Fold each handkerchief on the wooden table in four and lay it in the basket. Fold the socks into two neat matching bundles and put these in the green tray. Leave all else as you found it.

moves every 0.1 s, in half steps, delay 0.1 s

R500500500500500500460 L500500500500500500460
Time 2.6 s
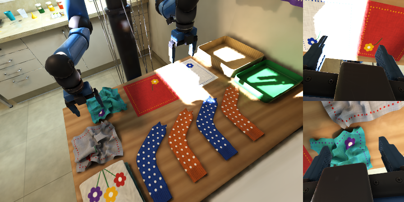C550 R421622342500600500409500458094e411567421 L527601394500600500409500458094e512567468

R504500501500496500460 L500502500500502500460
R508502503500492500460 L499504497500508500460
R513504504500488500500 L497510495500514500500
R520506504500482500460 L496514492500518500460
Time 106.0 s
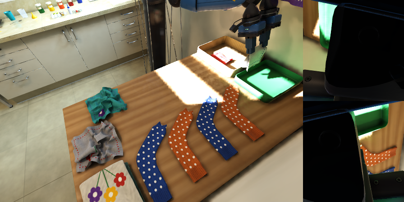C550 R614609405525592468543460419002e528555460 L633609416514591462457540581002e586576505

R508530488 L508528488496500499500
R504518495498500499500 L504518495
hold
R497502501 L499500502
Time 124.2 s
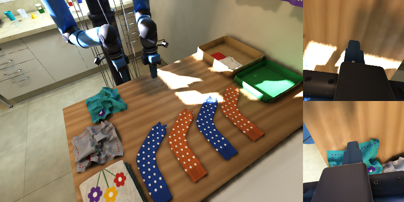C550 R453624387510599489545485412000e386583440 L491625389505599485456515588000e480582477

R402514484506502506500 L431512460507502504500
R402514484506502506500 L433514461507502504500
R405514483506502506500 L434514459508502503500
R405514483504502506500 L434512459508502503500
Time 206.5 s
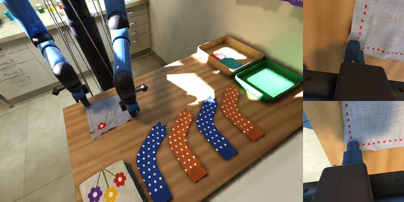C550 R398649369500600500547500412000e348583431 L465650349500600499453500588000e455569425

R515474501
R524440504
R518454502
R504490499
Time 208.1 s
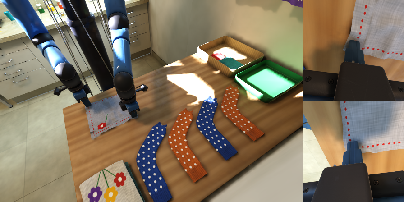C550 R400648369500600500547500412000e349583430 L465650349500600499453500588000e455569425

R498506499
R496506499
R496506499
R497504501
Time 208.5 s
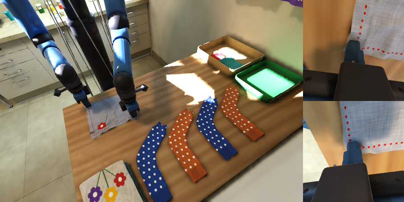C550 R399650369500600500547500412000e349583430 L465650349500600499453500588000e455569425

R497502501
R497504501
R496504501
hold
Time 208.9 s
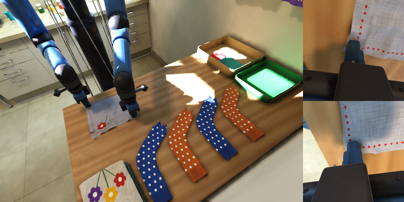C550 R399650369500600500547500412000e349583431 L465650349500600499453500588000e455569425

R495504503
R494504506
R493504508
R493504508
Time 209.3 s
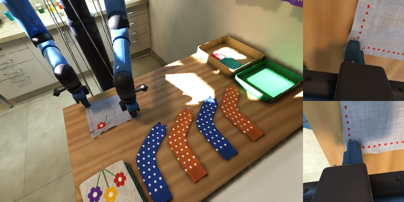C550 R398650369500600500547500412000e348583431 L465650349500600499453500588000e455569425

R493504508
R490504509
R490504511
R492504512
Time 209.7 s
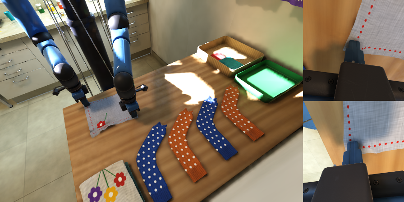C550 R396650371500600499547500412000e347583433 L465650349500600499453500588000e455569425

R492504510
R492504510
R495504509
R495504509
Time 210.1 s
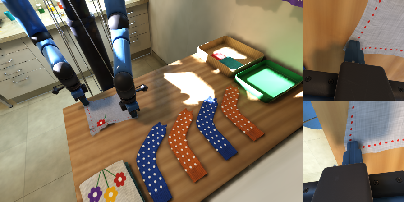C550 R395650373500600499547499412000e345583435 L465650349500600499453500588000e455569425

hold
R496504505
hold
R497504503
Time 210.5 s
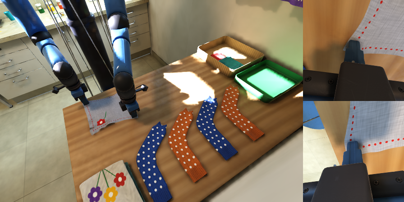C550 R395650374500600499547499412000e344582436 L465650349500600499453500588000e455569425

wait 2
R497498503 L501498503
R497490501 L501490503
R503468497 L499468504
R506450494 L497452508
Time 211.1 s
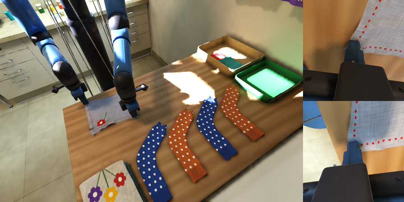C550 R394649374500600500547500412000e344582436 L465649349500600500453500588000e455570426

R511452487 L495454515
R516464478 L490464522
R525472464 L482474534
R531478451 L476478545
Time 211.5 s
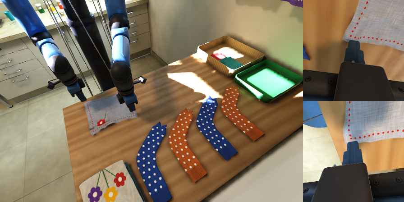C550 R396640371500600500547500412000e346583433 L464640352500600499453501588000e454573432

R534482442 L473482554
R537486441 L472486558
R536490443 L469492559
R533496446 L470496557
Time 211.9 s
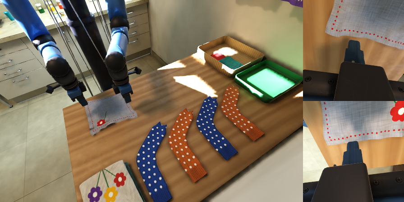C550 R404636359500600500547500412000e355583422 L458636364500600499453501588000e451578444

R532500448 L471498554
R532502449 L473502550
R532502449 L473506550
R532504449 L473508550
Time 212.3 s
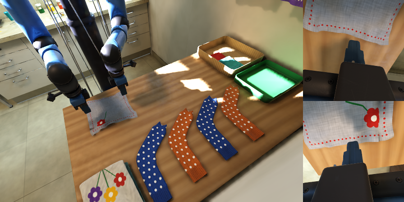C550 R411636347500600500547500412000e364581411 L452635375500600499453501588000e449581456

R530508453 L474508546
R526508460 L476510540
R519508468 L482510530
R513506479 L487506521
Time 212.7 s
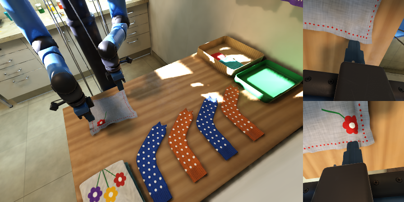C550 R418637337499600500547500412000e371577401 L446637386500600499453500588000e449583466

R506502489 L494504511
R501500496
L500500500
hold
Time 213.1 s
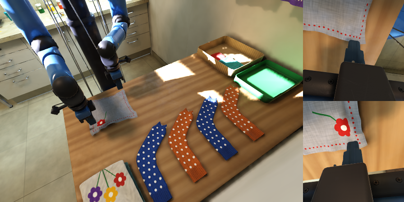C550 R420638334500600500547500412000e373576398 L444638388500600499453500588000e449583468

R502500501 L498500499
R508502501 L492502499
R515506501 L482504498
R520512503 L474508495
R524516504 L468512494
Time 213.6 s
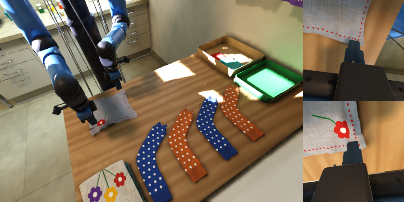C550 R422639334500600500547500412000e374575398 L442639388500600500453500588000e448583468

R524518504 L468516494
R522518503 L470520494
R518520502 L473520493
R516522501 L475522494
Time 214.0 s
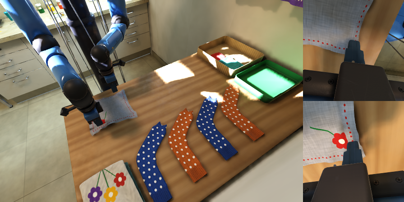C550 R427643335500600500547500412000e377574396 L435642387500600500453500588000e448583466

R514524503 L479526495500500500500
R511526504 L482528496
R506524502 L488524498
R504516501 L496518501
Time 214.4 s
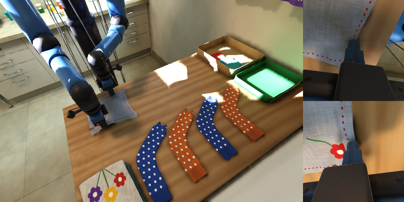C550 R430648335499600500547500412000e379572395 L431648385500600500453500588000e447583463

R502508501 L500510500
L500504500
R500504500 L499502502
R501504496
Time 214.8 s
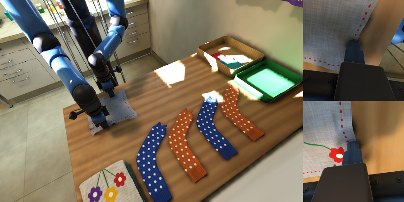C550 R430650335500600500547500412000e380572394 L430650385500600500453500588000e447582463

R503504492 L499502504
R503504492 L498502506
R503504492 L497502508
R503504491 L497502508
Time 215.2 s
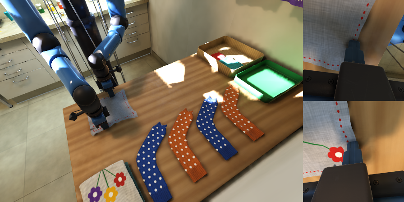C550 R431650334500600500547500412000e381571393 L430650386500600499453500588000e447583464

R504504489 L497502508
R504504489 L497502508
R503504491 L498502506
R501504490 L498502506
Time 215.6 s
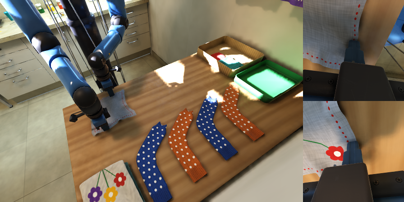C550 R432650332500600500547500412000e382569391 L429650387500600499453501588000e447583465

R501504492 L498502506
R500504494
hold
L499502502
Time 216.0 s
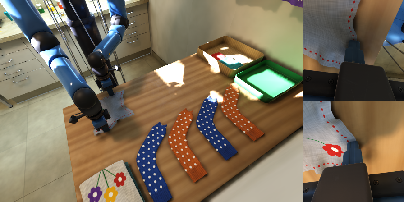C550 R432650331500600500547500412000e383568389 L428650388500600499453501588000e447583466

hold
hold
hold
hold
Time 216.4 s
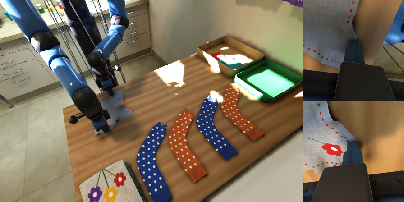C550 R433650330500600500547500412000e383568389 L428650388500600499453501588000e447583466

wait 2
R498492499 L502490501
R498478499500500500519 L504478501502500501519
R491462501 L507464498
R480456508500502500500 L515456494
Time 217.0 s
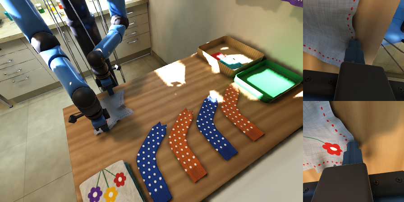C550 R432648330500600500547500412000e383569390 L429648388500600500453500588000e447583466

R467456516 L526456486500502500500
R456464523500502500536 L535462476500504500540
R459480528 L536478470500504500535
R464494532502504501500 L531494464
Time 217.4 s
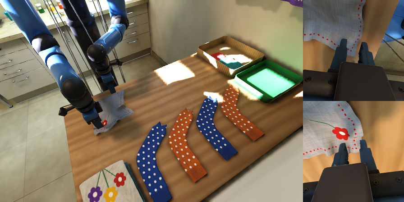C550 R426639333500600499546499411033e376574396 L434639385499600500454500589033e447583464

R464500538502506501500 L529500459501504498500
R464502543 L529500457
R466502550500504500500 L529500453498504499500
R468502551 L527500452498504499500
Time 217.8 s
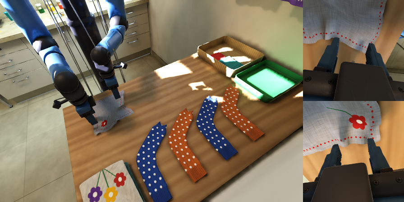C550 R418638342500600500543500410054e369579405 L441638376500600501456499590054e447582456

R475502544499502502500 L522500461
R485502533 L514500471500502500500
R492502516502502501500 L508500484
hold
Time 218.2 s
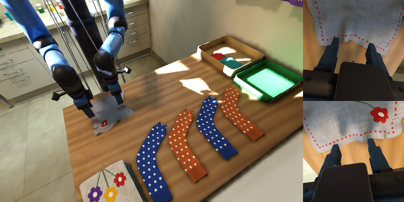C550 R412638351500600499542499409054e362581414 L446638368500600500458500591054e448579448

R500500500
hold
L500500500
hold
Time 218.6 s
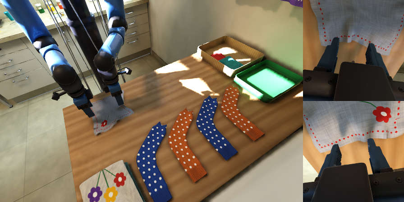C550 R412639351500600500541500409054e362581414 L446638367500600500459500591054e448579447

hold
R499500502
hold
L499500502
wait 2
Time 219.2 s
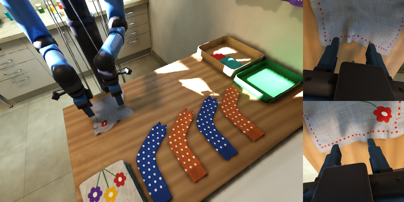C550 R412639352500600500541500409054e362582414 L446638367500600500459500591054e448579447

R501508498500496500500 L499508502500498500500
R502518494500494500500 L501520504500494500500
R503526492500492500500 L500528506500490500500
R503530492500488500500 L500530506500488500500
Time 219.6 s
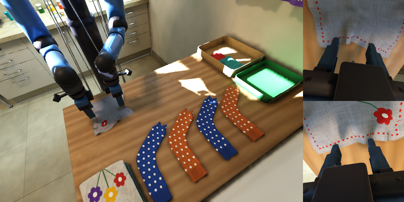C550 R412641351500600500544500410054e362581413 L446641368500600500456500590054e448579447

R503532492498488499500 L500530506500488500500
R503530492498490499500 L499530508500490500500
R503526492500490500500 L498526506498490499500
R502520494500492500500 L498522506498492499500
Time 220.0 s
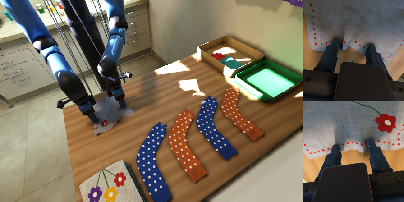C550 R413648349500600500552500414054e363581412 L446648369500600500448500586054e448580448

R501512498 L499512502500496500500
R500504500
hold
hold
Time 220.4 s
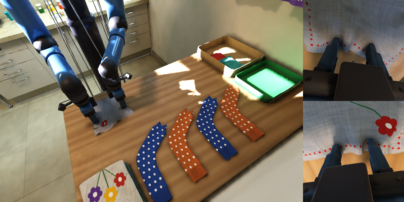C550 R413650349500600500554500416054e364581411 L446650370500600500446500584054e448580448

R500504500500500500495 L500502500500500500494
hold
hold
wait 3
R499504502500500500494 L500502500500500500495
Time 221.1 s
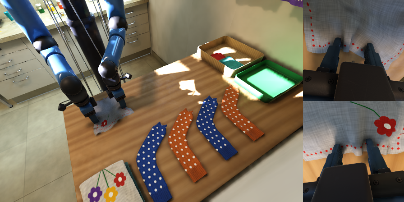C550 R413650349500600500554500416049e364581411 L446650370500600500446500584048e448580449

hold
hold
hold
R500504500500500500496 L502502501500500500495
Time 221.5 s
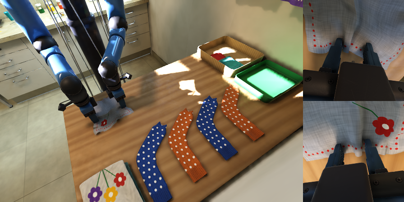C550 R413650349500600500554500416043e364581411 L446650370500600500446500584043e448580449

hold
hold
hold
R500504500500500500494 L500502500500502500495
hold
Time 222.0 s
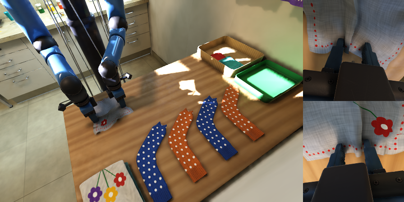C550 R413650349500600500554500416033e364581411 L446650370500600500446500584033e448580449

L500502500500500500500
hold
hold
R500504500500500500495 L500502500500500500495
hold
